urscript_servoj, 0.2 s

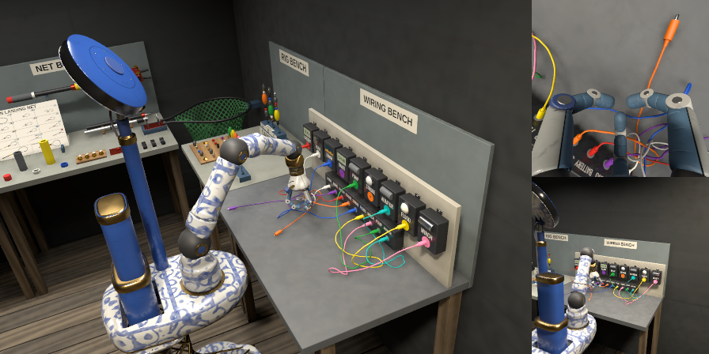R joints -13 31 13 87 -20 67 -64, 534 136 902, 2 -22 -98, -12 97 -22, 20, tips 0 -18 133, 16 9 132, -16 9 132. Torso joints 439. Base. Camera -95 -1289 1930, 28 83 -49, 92 -37 -10
servoj([-0.2248, 0.5497, 0.2277, 1.5256, -0.3549, 1.1767, -1.1186])
rq_move(219)
set_thumb([0.000, -0.018, 0.133])
set_index([0.016, 0.009, 0.132])
set_middle([-0.016, 0.009, 0.132])
set_torso([0.439])
set_base([0.000, 0.000, 0.0000])

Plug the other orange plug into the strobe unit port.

servoj([-0.2619, 0.5801, 0.1729, 1.4811, -0.2490, 1.3179, -0.8229])
